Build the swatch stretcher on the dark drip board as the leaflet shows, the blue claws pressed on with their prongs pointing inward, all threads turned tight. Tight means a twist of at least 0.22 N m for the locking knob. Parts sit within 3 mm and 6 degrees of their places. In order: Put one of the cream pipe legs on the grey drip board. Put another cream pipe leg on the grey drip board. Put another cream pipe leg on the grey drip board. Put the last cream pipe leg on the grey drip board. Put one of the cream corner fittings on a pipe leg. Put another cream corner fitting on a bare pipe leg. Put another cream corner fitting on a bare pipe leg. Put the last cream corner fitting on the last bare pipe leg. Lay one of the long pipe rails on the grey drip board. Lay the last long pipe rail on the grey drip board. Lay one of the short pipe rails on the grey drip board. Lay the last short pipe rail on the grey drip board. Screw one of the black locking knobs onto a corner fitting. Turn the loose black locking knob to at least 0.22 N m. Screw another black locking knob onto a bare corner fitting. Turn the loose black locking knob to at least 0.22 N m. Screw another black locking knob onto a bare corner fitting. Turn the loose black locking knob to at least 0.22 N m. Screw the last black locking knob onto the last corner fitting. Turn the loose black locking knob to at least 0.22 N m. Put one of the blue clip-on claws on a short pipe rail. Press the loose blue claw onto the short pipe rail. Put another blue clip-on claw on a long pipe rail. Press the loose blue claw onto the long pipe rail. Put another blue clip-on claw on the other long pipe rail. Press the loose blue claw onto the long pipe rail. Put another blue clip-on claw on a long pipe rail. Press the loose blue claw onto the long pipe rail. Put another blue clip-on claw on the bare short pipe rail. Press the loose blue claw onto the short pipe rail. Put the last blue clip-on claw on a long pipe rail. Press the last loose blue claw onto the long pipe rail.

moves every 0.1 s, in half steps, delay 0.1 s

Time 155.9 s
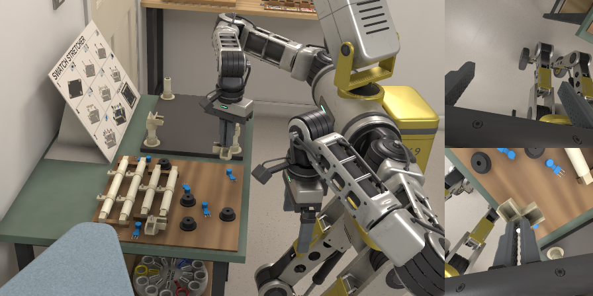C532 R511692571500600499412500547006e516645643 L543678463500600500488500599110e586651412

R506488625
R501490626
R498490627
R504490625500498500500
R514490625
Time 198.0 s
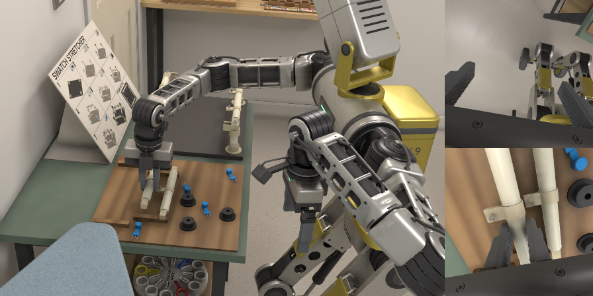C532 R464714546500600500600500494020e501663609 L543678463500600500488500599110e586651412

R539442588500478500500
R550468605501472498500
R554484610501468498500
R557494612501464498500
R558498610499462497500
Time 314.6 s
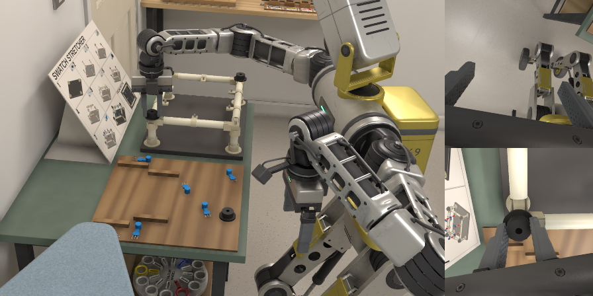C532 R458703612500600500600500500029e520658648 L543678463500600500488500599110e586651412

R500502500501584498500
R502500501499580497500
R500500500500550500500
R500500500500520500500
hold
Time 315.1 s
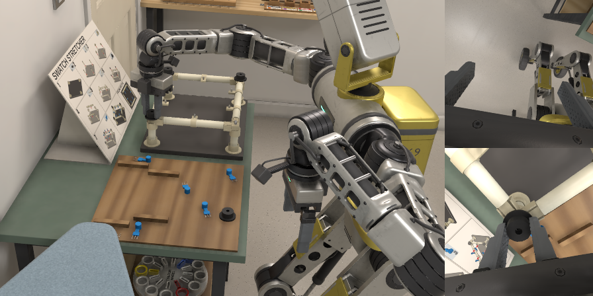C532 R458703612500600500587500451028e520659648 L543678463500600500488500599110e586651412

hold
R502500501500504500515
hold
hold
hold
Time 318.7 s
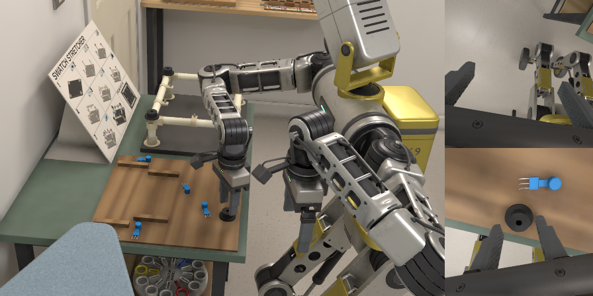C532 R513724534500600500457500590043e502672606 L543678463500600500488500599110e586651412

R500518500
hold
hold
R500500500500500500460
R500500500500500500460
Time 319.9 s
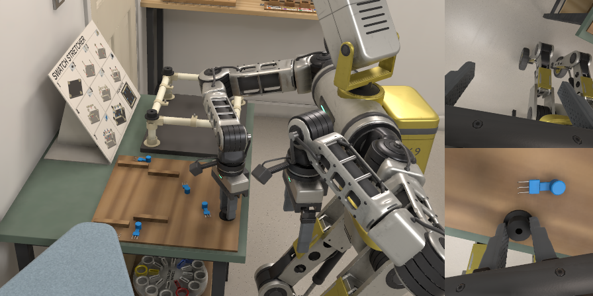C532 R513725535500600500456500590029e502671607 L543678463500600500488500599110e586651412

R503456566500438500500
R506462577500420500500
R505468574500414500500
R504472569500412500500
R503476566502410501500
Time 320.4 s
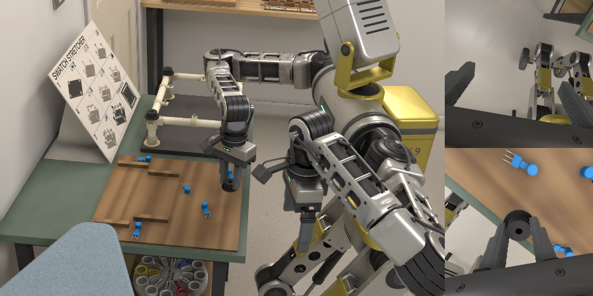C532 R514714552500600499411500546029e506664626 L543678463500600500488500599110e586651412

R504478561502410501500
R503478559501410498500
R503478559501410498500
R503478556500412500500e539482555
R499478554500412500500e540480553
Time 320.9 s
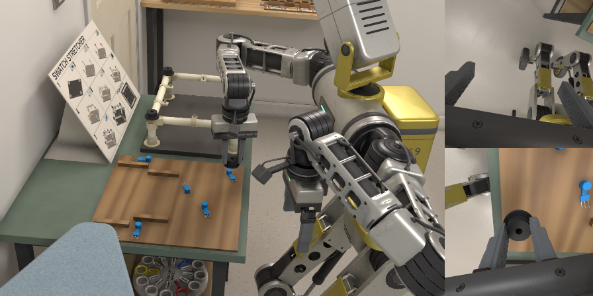C532 R515708569500600500406500466029e515660642 L543678463500600500488500599110e586651412

R496478554500410500500e543484551
R491478556502410501500e544490547
R485476557502410501500e546488543
R486478560501410498500
R489476566501410498500
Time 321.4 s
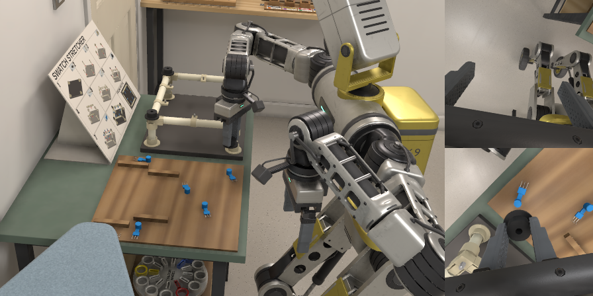C532 R513701585500600500468500405029e528657655 L543678463500600500488500599110e586651412

R497476576500410500500
R506474580500414500500
R519476576502426501500
R527482566502442501500
R523496545500466500500
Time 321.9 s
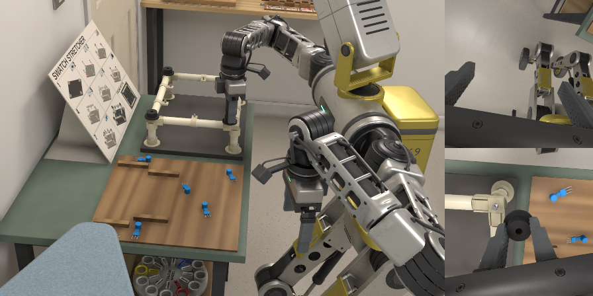C532 R515695604500600500533500406029e550655667 L543678463500600500488500599110e586651412

R515510526
R508512510
hold
hold
hold
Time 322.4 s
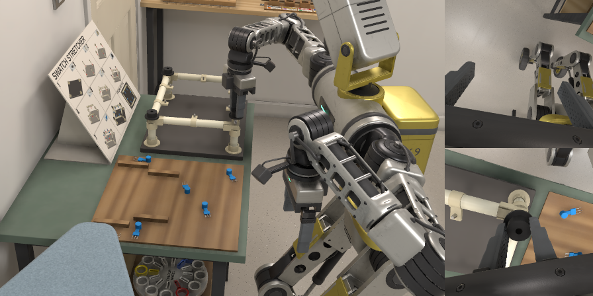C532 R518697608500600500542500409029e556655669 L543678463500600500488500599110e586651412

hold
R497508501502488501500
R497516501503478499500
R498518499501474498500
R498516499500476500500
R500514500500484500500
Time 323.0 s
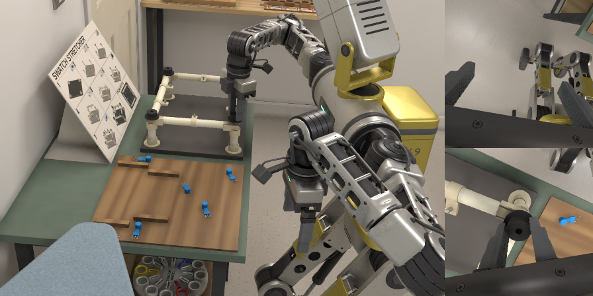C532 R517700608500600501557501418029e555655669 L543678463500600500488500599110e586651412

R502512501
R500510500
R500504500500508500500
R500504500500550500500
R500504500500596500500
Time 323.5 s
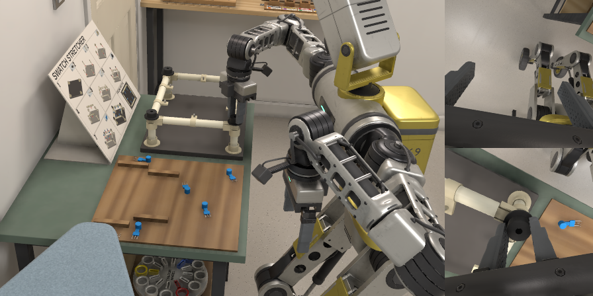C532 R517701608500600501547501412029e555656669 L543678463500600500488500599110e586651412

R500504500500618500500
R500504500500624500500
R500504500500624500500
R500504500500624500500
R500504500500624500500
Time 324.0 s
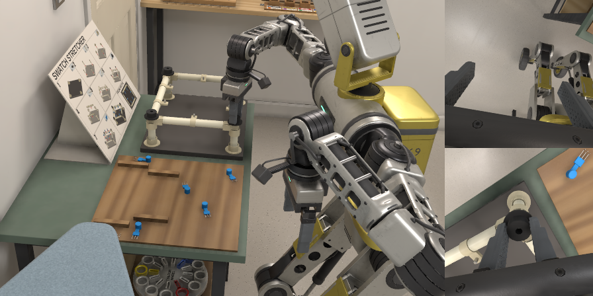C532 R517702608500600501443501418029e555656669 L543678463500600500488500599110e586651412

R500504500500624500500
R500504500500624500500e500496500
R500504500500624500500
R500504500500624500500
R500502500500624500500
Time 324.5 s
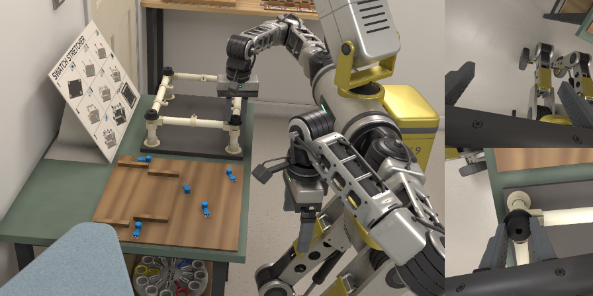C532 R517702608501600500404501527029e555656669 L543678463500600500488500599110e586651412

R500502500502624501500
R499502502501624503500
R499502502501624503500
R499502502500624500500
R497502501500624500500
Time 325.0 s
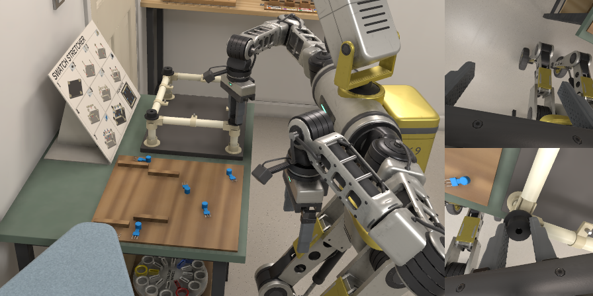C532 R517702608501600500471500596029e555656669 L543678463500600500488500599110e586651412

R499502502502624501500
R499502502502624501500
R499502502502624501500
R500502500502624501500
R500502500502624501500
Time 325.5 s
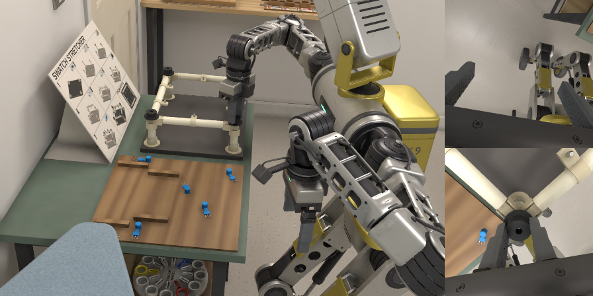C532 R517702608500600500574500568029e556656669 L543678463500600500488500599110e586651412

R500502500502624501500
R499502502502616501500
R499502502500574500500
R499502502500530500500
hold
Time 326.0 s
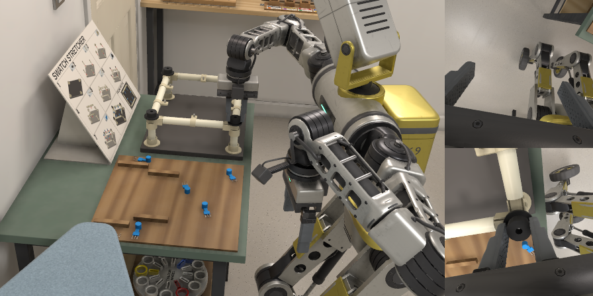C532 R517702608500600500600500497029e556656669 L543678463500600500488500599110e586651412

hold
R500502500500450500510
R500502500500402500507
R500502500500382500500
R500500500502380501500
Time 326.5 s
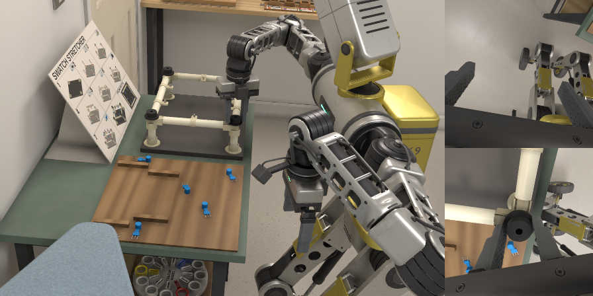C532 R517702608500600500586500551036e556656669 L543678463500600500488500599110e586651412

R500500500500378500500
R502500501500378500500
R500500500500380500500
R500500500500380500500
R500500500500378500500
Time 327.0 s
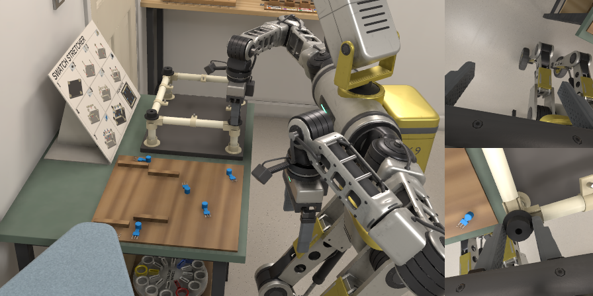C532 R517702608500600500493500600036e555656669 L543678463500600500488500599110e586651412

R500500500500378500500
R500500500500380500500
R500500500500380500500
R500500500500378500500
R500500500501378498500
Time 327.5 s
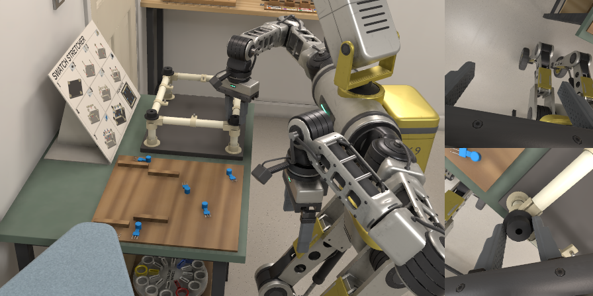C532 R517702608500600501404500527036e555657669 L543678463500600500488500599110e586651412

R500500500501380498500
R500500500498380499500
R500502500498378499500
R500502500500378500500
R500500500500380500500
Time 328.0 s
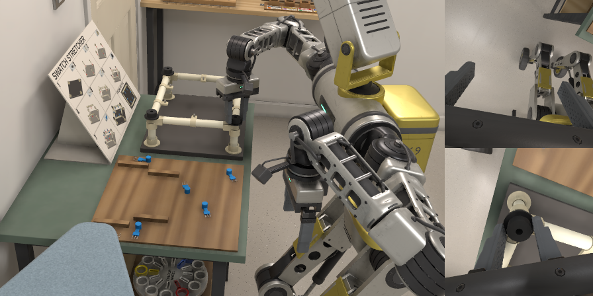C532 R517702608500600501426500433036e555657669 L543678463500600500488500599110e586651412

R500500500500380500500
R500500500500380500500
R500500500500378500500e499496502
R500500500501378498500
R500500500501388498500
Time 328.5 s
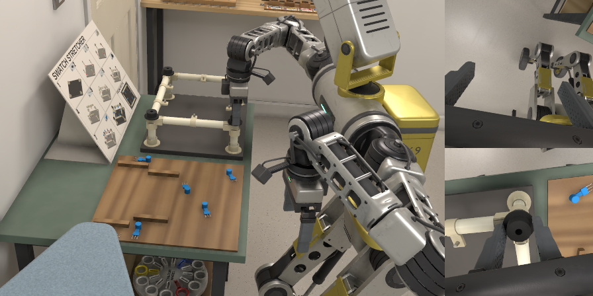C532 R517702608500600501527501404036e555657669 L543678463500600500488500599110e586651412

R500500500500430500500
R500500500500480500464
R500500500500544500500
R500500500500594500500
R500500500500618500500
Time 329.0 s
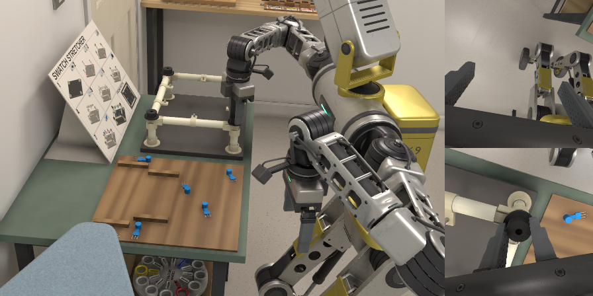C532 R517702608500600501524501403028e555657669 L543678463500600500488500599110e586651412

R500500500500622500500
R499500502499622502500
R499500502501620503500
R500500500502620501500
R500502500500622500500
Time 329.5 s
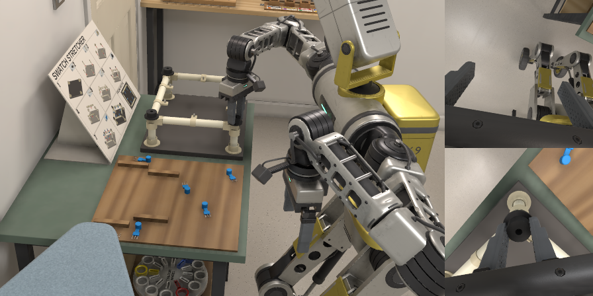C532 R517702608500600501424501435028e555657669 L543678463500600500488500599110e586651412

R500502500499622502500
R499500502502622501500
R499500502502620501500
R500502500502620501500e502492501 Le500502500
R500502500502622501500
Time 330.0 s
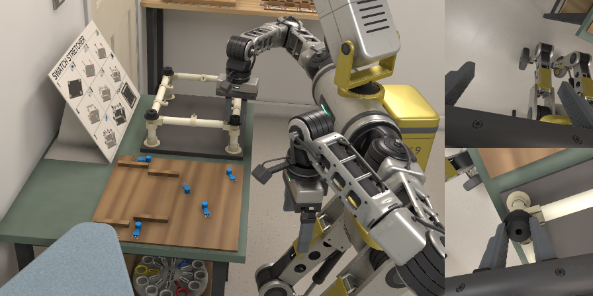C532 R518702608500600500408500540028e555657669 L543678463500600500488500599110e586651412

R499500502502622501500
R499500502500620500500
R499502502502620501500
R500502500502622501500
R500500500502622501500
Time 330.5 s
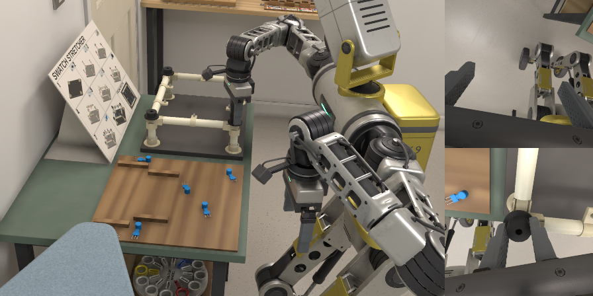C532 R517702608500600500495500600028e555656669 L543678463500600500488500599110e586651412

R502500501502622501500
R502502501502620501500
R500502500500620500500
R499500502500622500500
R499500502500622500500
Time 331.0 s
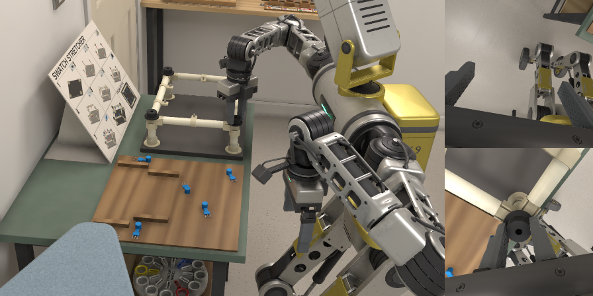C532 R517702608500600500587500549028e556656669 L543678463500600500488500599110e586651412

R500502500500614500500
R500502500500572500500
hold
R500500500501504498500
hold
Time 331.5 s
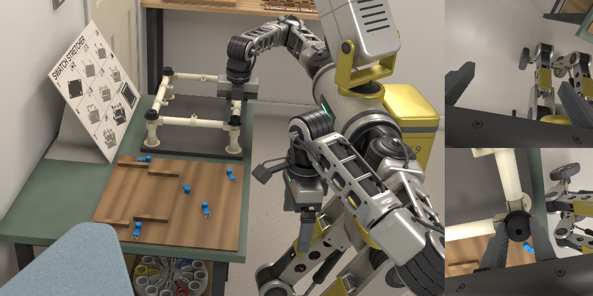C532 R517702608500600500600500496028e556656669 L543678463500600500488500599110e586651412

hold
R500500500500450500510
R500500500500402500508
R500500500500382500500
R500500500500380500500
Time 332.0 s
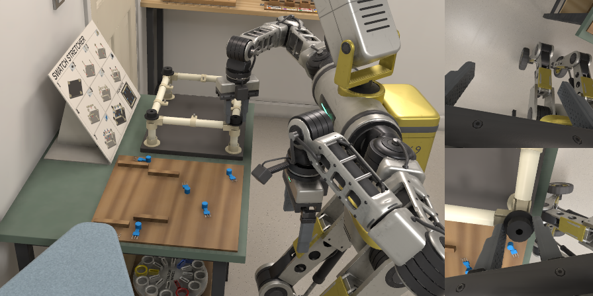C532 R517702608500600501586499550036e555657669 L543678463500600500488500599110e586651412

R500500500500378500500
R500500500500378500500
R500500500500378500500
R500500500500380500500
R500500500500380500500
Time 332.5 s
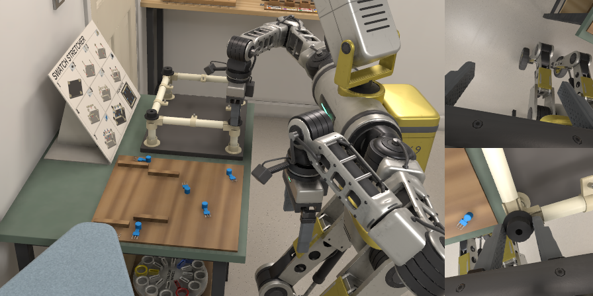C532 R517702608500600501482499598036e555657669 L543678463500600500488500599110e586651412

R500500500498380499500
R500500500499378497500
R500500500500378500500
R500500500500380500500
R500500500500380500500
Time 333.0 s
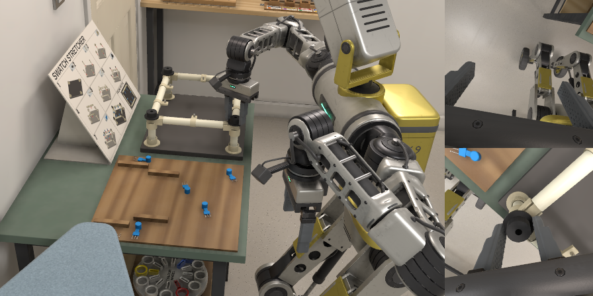C532 R517702608500600501404500527036e555657669 L543678463500600500488500599110e586651412

R500500500500378500500
R500502500500378500500
R500500500500380500500
R500500500501380498500
R500500500501380498500
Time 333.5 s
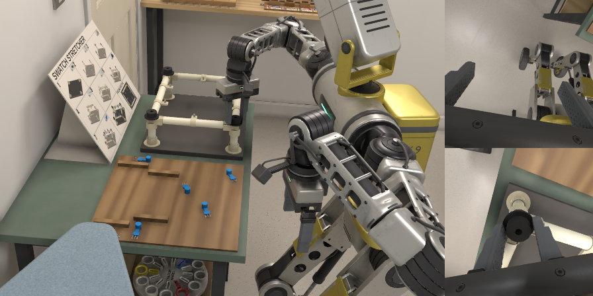C532 R517703608500600501425500433036e555657669 L543678463500600500488500599110e586651412

R500500500498378499500
R500500500498378499500
R500500500500380500500
R500500500500380500500e499496502
R500500500500386500500
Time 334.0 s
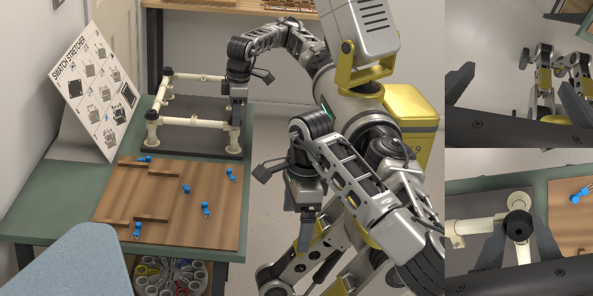C532 R517703608500600500527500404036e556657669 L543678463500600500488500599110e586651412

R499500502500428500500
R500500500500482500464
R500500500500546500500
R500500500500594500500
R500500500500616500500
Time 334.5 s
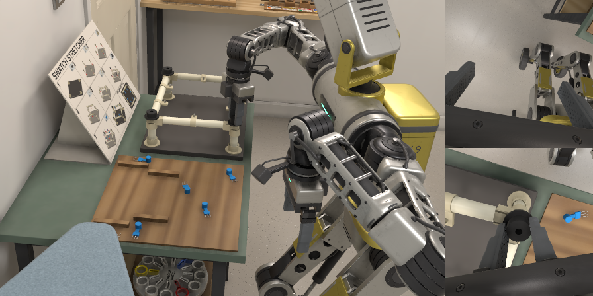C532 R517703608500600500524500403028e556657669 L543678463500600500488500599110e586651412

R500500500500620500500
R500500500500622500500
R500500500500622500500
R500500500500620500500
R500500500500620500500
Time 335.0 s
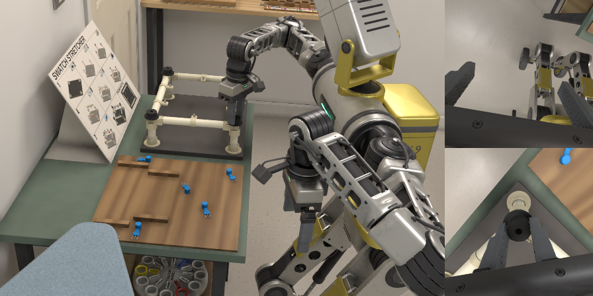C532 R517703608500600500424500435028e555657669 L543678463500600500488500599110e586651412

R500500500502622501500
R500500500502622501500
R500500500502622501500
R500500500499622502500
R500500500499620502500
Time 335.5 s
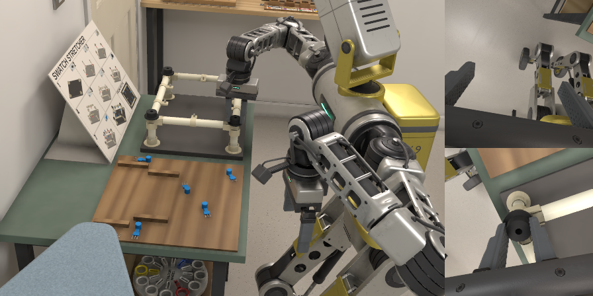C532 R517703608500600500408500540028e555657669 L543678463500600500488500599110e586651412

R500500500502620501500
R500500500502622501500
R499500502502622501500e502492501 Le500502500
R499500502500620500500
R499500502500620500500
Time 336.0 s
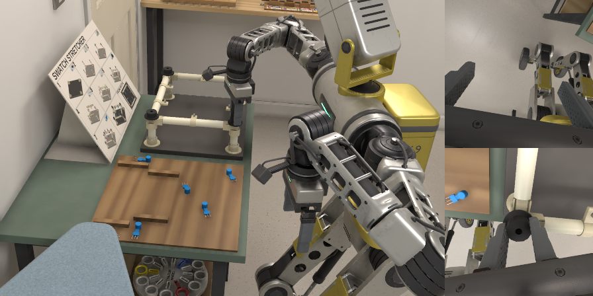C532 R517703608500600500495500600028e556656669 L543678463500600500488500599110e586651412

R500502500502622501500
R500502500502622501500
R500500500502622501500
R499500502500622500500
R499502502500620500500
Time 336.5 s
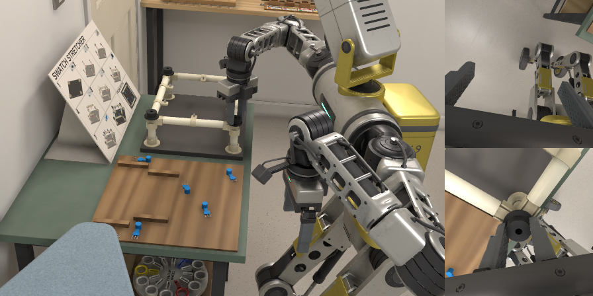C532 R517703608500600500588500548028e556657669 L543678463500600500488500599110e586651412

R499502502500612500500
R500500500502572501500
R500500500503528499500
hold
R502500501500500500500
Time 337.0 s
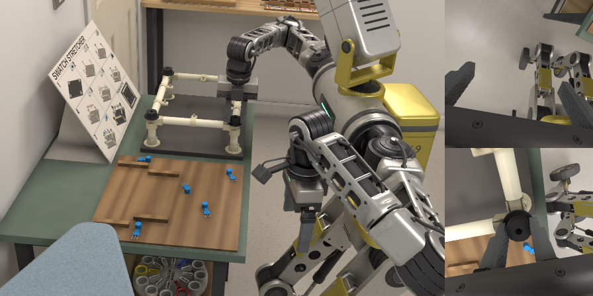C532 R517703608500600501600500496028e555657669 L543678463500600500488500599110e586651412

hold
hold
R499502502500450500510
R499502502500402500508
R499500502501382498500
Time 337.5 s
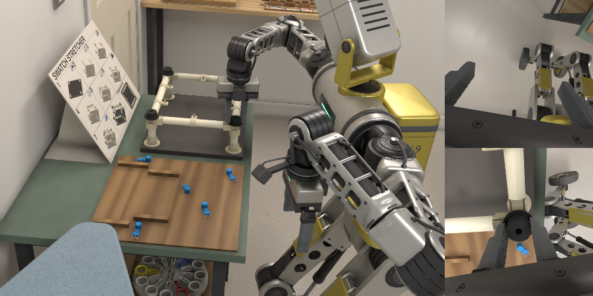C532 R517703609500600500591500541036e556656669 L543678463500600500488500599110e586651412

R500500500501380498500
R501500498500378500500
R501500498500378500500
R500500500500378500500
R500500500498380499500
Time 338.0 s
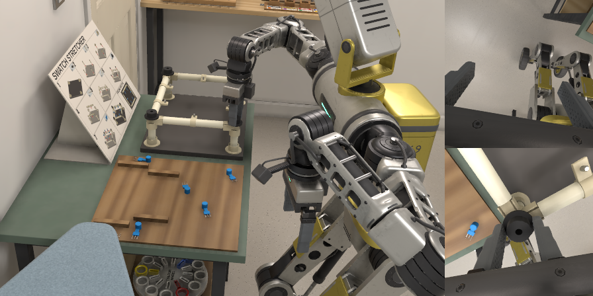C532 R517703608500600501514499599036e555657669 L543678463500600500488500599110e586651412

R500500500498380499500
R500500500500380500500
R500500500500378500500
R500500500500378500500
R500500500500380500500
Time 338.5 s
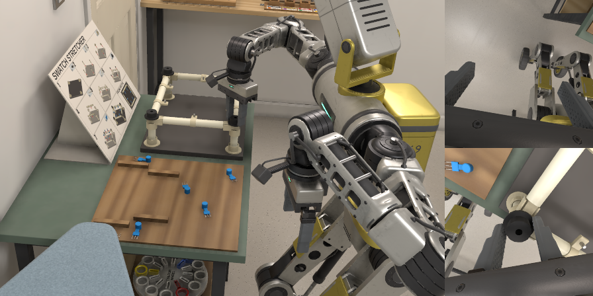C532 R517703608500600500418500557036e556657669 L543678463500600500488500599110e586651412

R500500500500380500500
R500500500500378500500
R500500500500378500500
R500500500501380498500
R500500500501380498500
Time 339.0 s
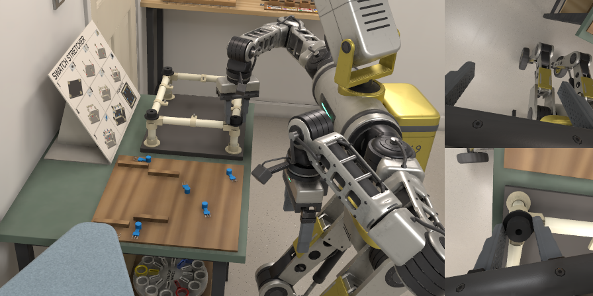C532 R518703608500600501413500452036e555658669 L543678463500600500488500599110e586651412

R500500500500378500500e499494502
R500500500498378499500
R500500500498380499500
R500500500500380500500
R500500500500378500500
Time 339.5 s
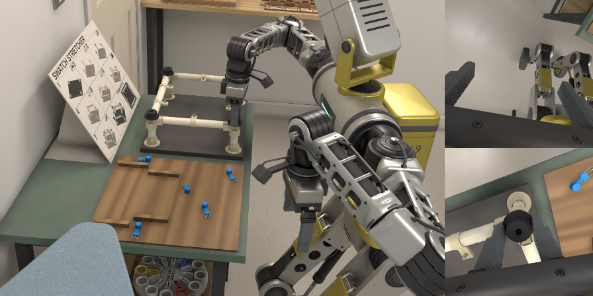C532 R517703608500600500516500401036e556657669 L543678463500600500488500599110e586651412

R500500500500386500500
R499500502500428500500
R500500500500482500464
R500500500500546500500
R500500500500594500500
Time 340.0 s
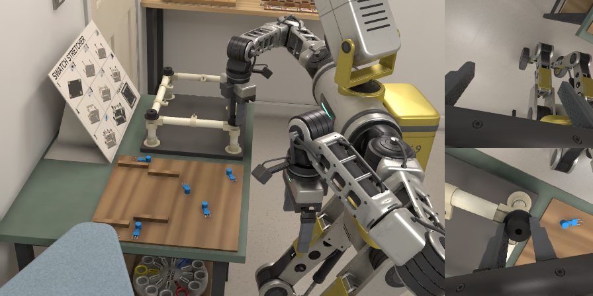C532 R517703608500600500543500410029e556657669 L543678463500600500488500599110e586651412

R500500500500616500500
R500500500500622500500
R500500500500622500500
R500500500500622500500
R500500500502620501500
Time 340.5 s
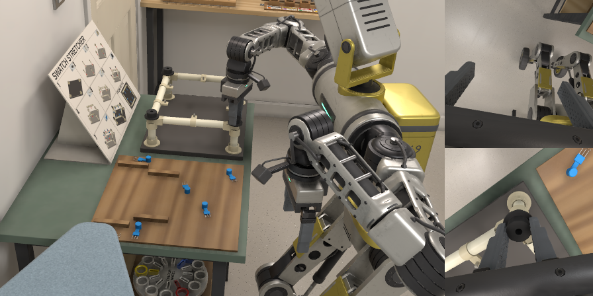C532 R517703608500600500431500427029e556657669 L543678463500600500488500599110e586651412

R500500500502620501500
R500500500500622500500
R500500500499622502500
R500500500501622503500
R500500500502620501500
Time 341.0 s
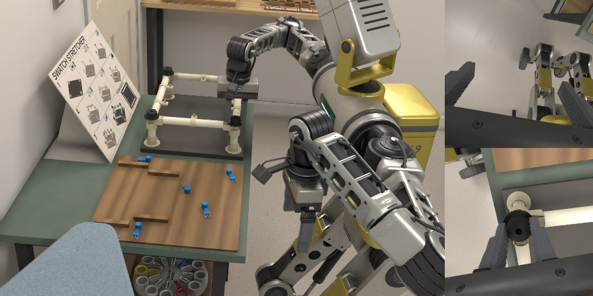C532 R518703608500600500402500519029e556657669 L543678463500600500488500599110e586651412

R499500502500620500500
R499500502500622500500
R500500500502622501500e500494500 Le500502500
R500502500502622501500
R500500500502620501500
